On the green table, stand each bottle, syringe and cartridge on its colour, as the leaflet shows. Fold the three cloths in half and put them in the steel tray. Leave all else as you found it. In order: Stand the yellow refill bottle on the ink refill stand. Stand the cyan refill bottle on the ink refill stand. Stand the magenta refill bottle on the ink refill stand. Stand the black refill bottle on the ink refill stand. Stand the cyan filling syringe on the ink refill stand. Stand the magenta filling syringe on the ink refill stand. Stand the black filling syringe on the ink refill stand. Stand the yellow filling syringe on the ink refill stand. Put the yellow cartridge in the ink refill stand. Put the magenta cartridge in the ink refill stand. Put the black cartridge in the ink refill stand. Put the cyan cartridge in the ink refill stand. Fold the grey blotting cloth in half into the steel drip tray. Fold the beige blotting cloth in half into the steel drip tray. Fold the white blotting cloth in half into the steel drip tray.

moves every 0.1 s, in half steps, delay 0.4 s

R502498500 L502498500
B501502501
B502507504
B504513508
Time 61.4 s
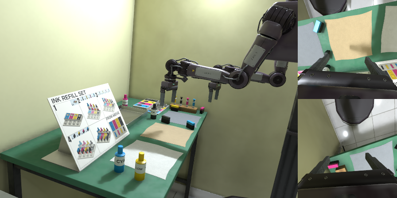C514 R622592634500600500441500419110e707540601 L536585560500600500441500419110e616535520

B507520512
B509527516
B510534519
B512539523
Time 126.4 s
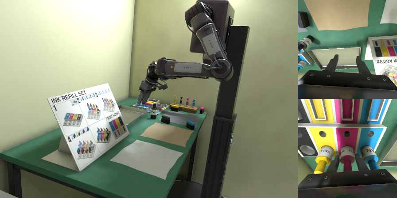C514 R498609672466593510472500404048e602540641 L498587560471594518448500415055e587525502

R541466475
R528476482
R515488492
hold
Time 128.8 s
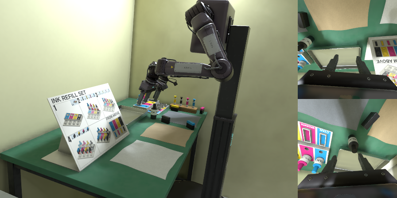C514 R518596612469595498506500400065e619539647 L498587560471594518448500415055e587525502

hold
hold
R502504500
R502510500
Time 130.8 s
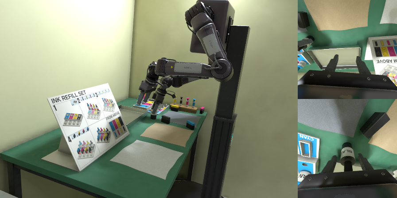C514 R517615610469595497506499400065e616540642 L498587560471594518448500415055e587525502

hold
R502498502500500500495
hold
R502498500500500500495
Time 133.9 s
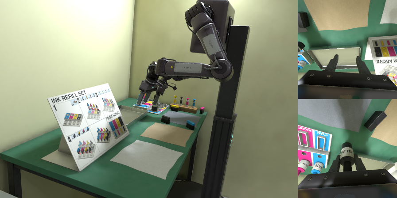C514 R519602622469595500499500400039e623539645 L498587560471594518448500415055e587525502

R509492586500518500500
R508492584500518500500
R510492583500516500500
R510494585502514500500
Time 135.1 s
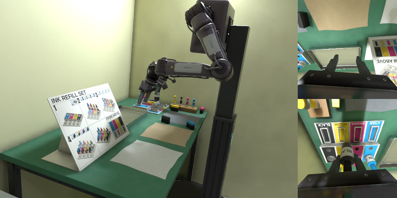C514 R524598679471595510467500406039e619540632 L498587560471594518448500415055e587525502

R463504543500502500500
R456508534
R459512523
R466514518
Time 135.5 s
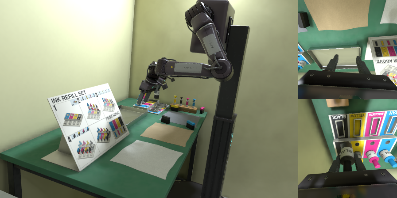C514 R522599695471595511464500407039e609541637 L499587560471594518448500415055e587525502

R475514511
R487512508
R495510505
R500506500
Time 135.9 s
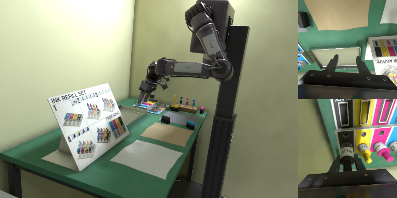C514 R513602702472595511464500407039e601540644 L498587560471594518448500415055e587525502

R502502498
hold
hold
R500500498
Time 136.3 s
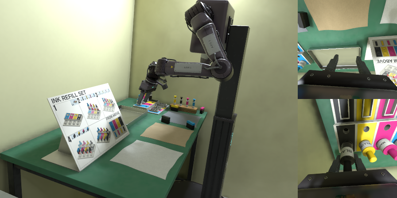C514 R510605703472595511464500407039e599540646 L498587560471594518448500415055e587525502

R500502498
R500502498
R502502498
hold
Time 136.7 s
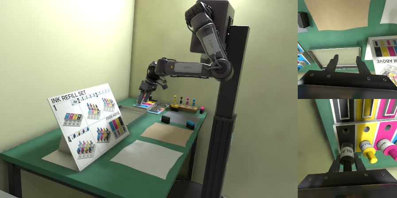C514 R509605703472595511464500407039e599540646 L498587560471594518448500415055e587525502

hold
hold
hold
R500500500
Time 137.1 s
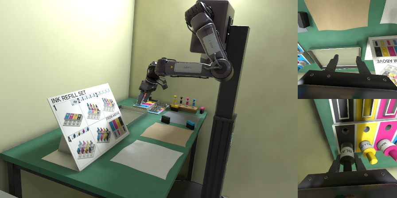C514 R509606703471595511464500407039e599540647 L498587560471594518448500415055e587525502

R500502500
R502502500
R502502500
R502504500
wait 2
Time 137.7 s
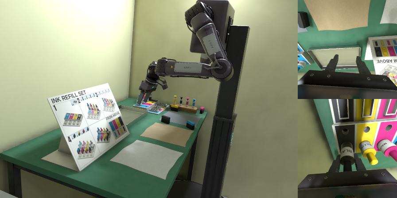C514 R509607703471595511464500407039e599539647 L498587560471594518448500415055e587525502

hold
R502502498
R502508498
R502512500
R502512502
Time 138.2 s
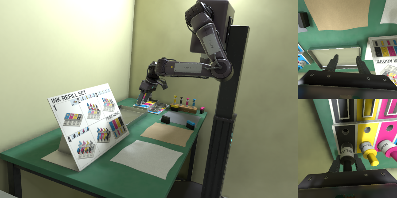C514 R509608703472595511464500407039e598539647 L498587560471594518448500415055e587525502

R502512500
R502510500
R502508500
R502506500
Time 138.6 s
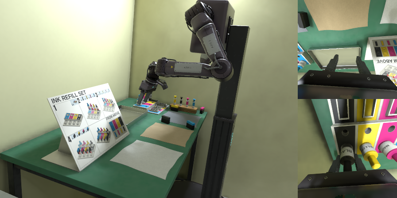C514 R509611703472595511464500407039e598539648 L498587560471594518448500415055e587525502

hold
hold
hold
R502502500500500500510
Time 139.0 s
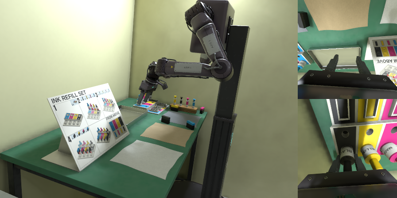C514 R509613703471595511464500407039e598539648 L499587560471594518448500415055e587525502

R502502498500500500509
hold
hold
R502498500
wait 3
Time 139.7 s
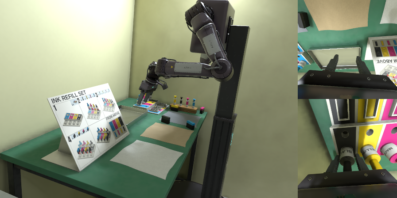C514 R509613703471595511464500407049e598539648 L498587560471594518448500415055e587525502

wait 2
R502492500
R506482499
R509472495
R513462490502502502500
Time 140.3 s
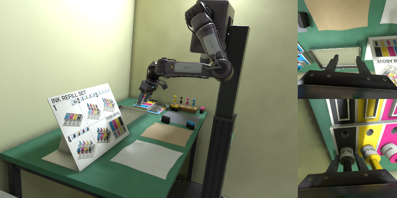C514 R509613703471595511464500407048e598539648 L499587560471594518448500415055e587525502

R520452483503504506500
R527448476503504510500
R533450470505506511500
R534454468506508513500
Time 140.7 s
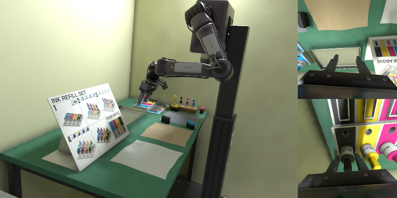C514 R510608702471595512464500407048e601540646 L498587560471594518448500415055e587525502

R532462468506508513500
R527470475505506511500e544494462
R518480482503504510500e529494472
R511488489e518496486
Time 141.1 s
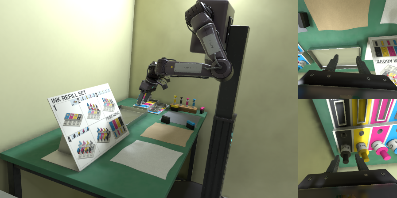C514 R516597697465592516460501408048e612541636 L499587560471594518448500415055e587525502

R507494495e509498495
Re504498498
R502500500500500500500
hold
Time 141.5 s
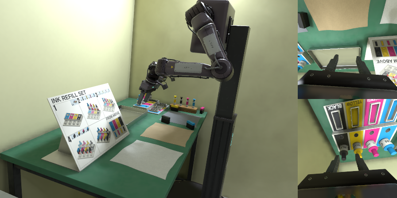C514 R521591692458588521456500410048e620539630 L499587560471594518448500415055e587525502

B499500500
B492501504
B478502512
B463503520
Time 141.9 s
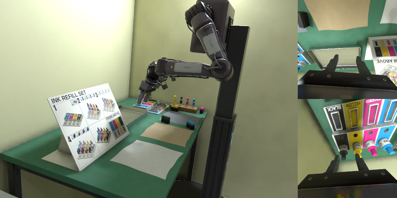C514 R522591691458588521456500410048e620539630 L498587560471594518448500415055e587525502

R513492492502500502500 B451504525
B445504528
B445504529
B451504527
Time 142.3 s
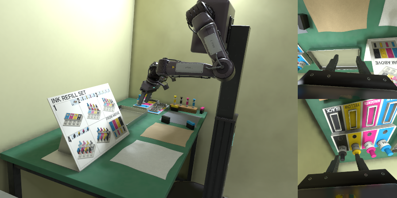C514 R523592687458589519458500409048e626539626 L503587555471594517450500413055e597525497

B461503521
B474502514
R493506505 B489501506
hold
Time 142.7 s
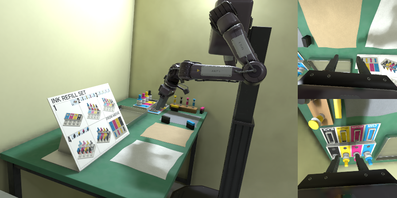C514 R538590666456588517466501406048e643539617 L529586533468594515458500409055e625525485

hold
hold
hold
hold
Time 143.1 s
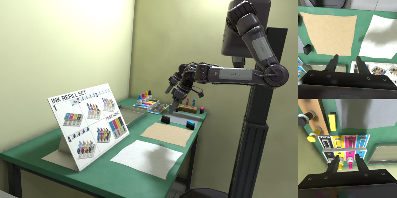C514 R542591660455588515469501405048e647539614 L538586526468594514461500408055e633525482

hold
hold
hold
hold
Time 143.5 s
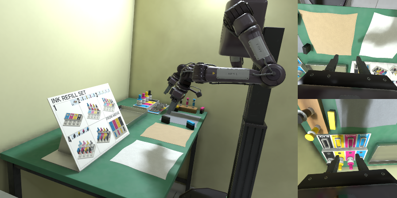C514 R541591660456588515469501405048e648539614 L537587527468594513461500408055e633525482

R506502499
R516506500500502502500
R530512500500504504500
R542520499501508506500
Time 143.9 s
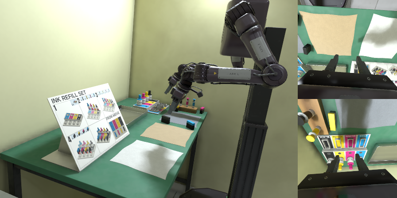C514 R541591660456588515469500405048e647539614 L537587527468594513461500408055e633525482

R554526499503510508500e555484491
R566528500503510508500e567478492
R578526498503510510500e573470485
R587522499505512511500e578462478
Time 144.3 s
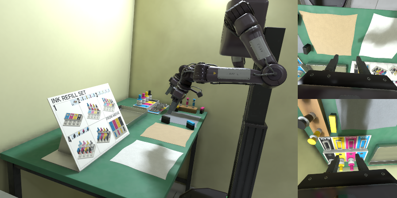C514 R547594660454587517466500406048e653538612 L537587527468594513461500408055e633525482

R593518499505512511500e580454478
R597510498505512511500e578446480
R597502498507510511500e576440483
R592496497507508511500e570438483
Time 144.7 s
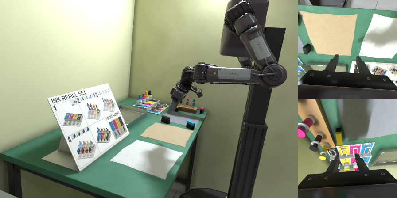C514 R561600660450584522459500409048e669531608 L537587527468594513461500408055e633525482

R586488493505506511500e563436484
R578484494505506509500e553436487
R566482494505504509500e541442491
R552482494505502507500e533452492
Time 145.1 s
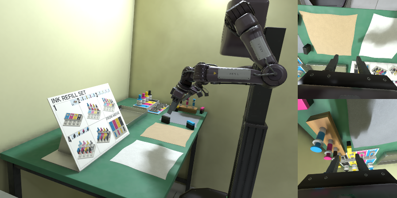C514 R582601660445578530452501412048e686518604 L537587527468594514461500408055e633525482

R540484497503502506500e523462493
R526490497e516474496
R512494499500500502500
R504498501
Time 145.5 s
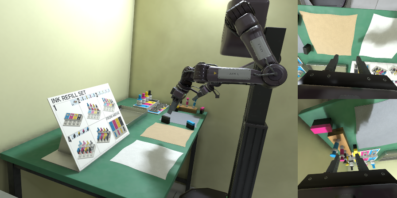C514 R599597658441572536449500414048e696505602 L538587527468594514461500408055e633525482

hold
hold
R500500500
hold
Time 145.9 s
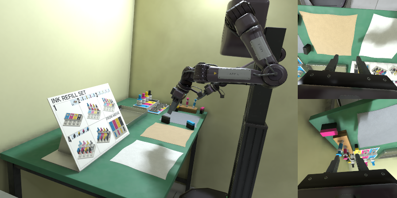C514 R603595658439571536448500414048e698502602 L538587527468594514461500408055e633525482

hold
R498500500
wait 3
R500502500500504500500
R497508506502512500500e494510497
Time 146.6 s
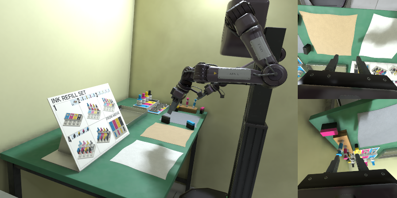C514 R602596658440571536448500414048e698502602 L537587527468594513461500408055e633525482

R494516513502522502500e486522500
R494524517500532502500e479532496
R498528514500538500500e473536493
R499526508500540498500e471536493
R498520502498534498500e473530495
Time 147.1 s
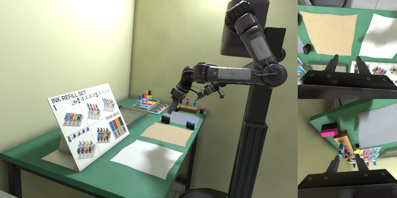C514 R602597659442570541443500418048e696505601 L538587527468594514461500408055e633525482

R500514498500526500500e479522496
R502508498500514500500e488512497
R502502500e496504499
Re500502500
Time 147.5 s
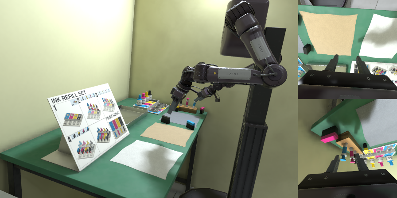C514 R601603661455571555422500437048e690512600 L537587527468594513461500408055e633525482

hold
hold
R498502502500502500504
R495508507
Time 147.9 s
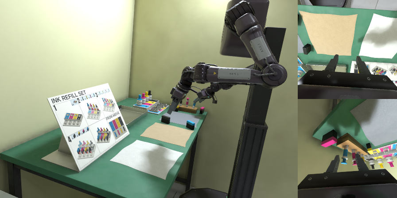C514 R601604661460571559417500444048e689514600 L537587527468594514461500408055e633525482

R492514513500500500500
R488520520
R489524522
R487526524
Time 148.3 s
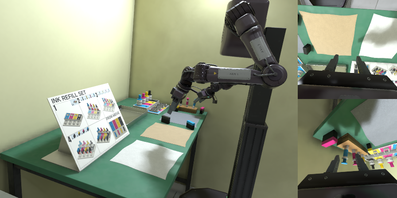C514 R601604661461571559417500445048e688515600 L537587527468594514461500408055e633525483

R487526522
R488522520
R492516513
R495510509
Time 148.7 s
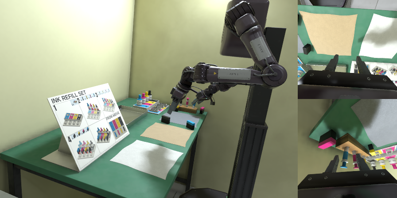C514 R598610666461571559417500445052e684519603 L537587527468594514461500408055e633525483

hold
R500500500
hold
hold
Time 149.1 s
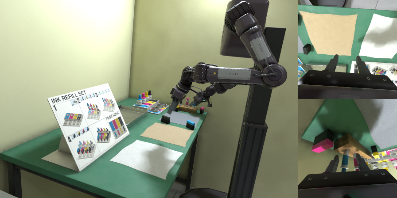C514 R596614669461571559417500445052e681523605 L537587527468594513461500408055e633525483

R500500500500500500495
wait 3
R502498500500500500495
hold
R502500500500500500495
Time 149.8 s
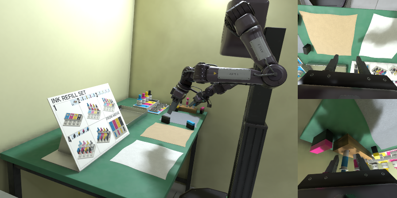C514 R595614669461571559417500445051e681523605 L537587527468594513461500408055e633525483

hold
R500500500500500500495
hold
R500500500500500500495
